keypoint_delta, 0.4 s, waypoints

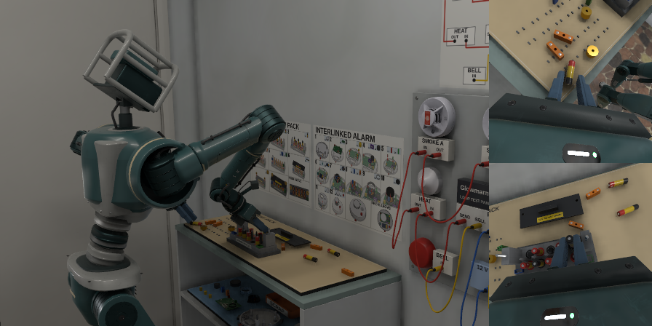R 40 555 1766, 61 71 35, 50 -1 -87, 13. L -223 608 2084, 63 71 -32, -45 0 -89, 25. Base. Camera 646, -1 19 98, 100 3 0

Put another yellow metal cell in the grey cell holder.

R500511501504502488492502510 L500509500 B500500500
